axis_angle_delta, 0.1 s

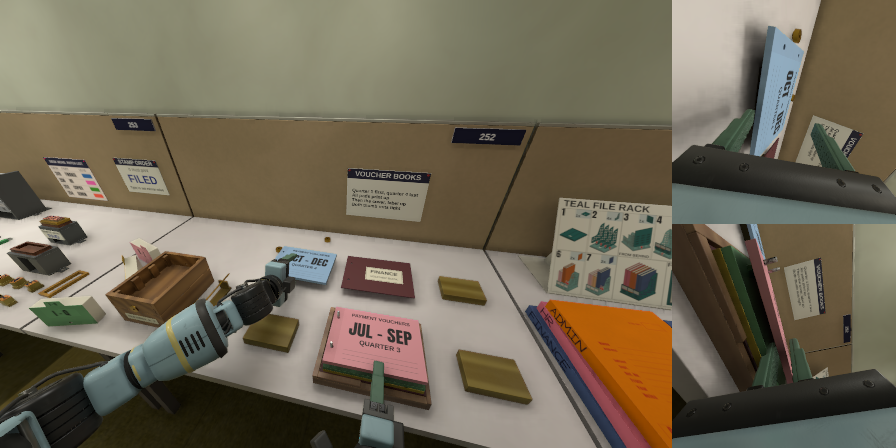R 446 -15 848, 100 0 -1, 1 0 100, 17. L 682 261 856, 93 -3 -37, 37 -1 93, 80. Base. Head 12 31. Camera 202 19 1335, 84 18 -52, 21 -98 0

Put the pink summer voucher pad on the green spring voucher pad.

right position: -1.2 -1.5 0.1; rotation: -0.94 0.19 -0.28 0.1; gripper: 1.7
left position: 0.0 0.0 0.1
base: 0.0 0.0 0.0
head: 0.1 -0.1
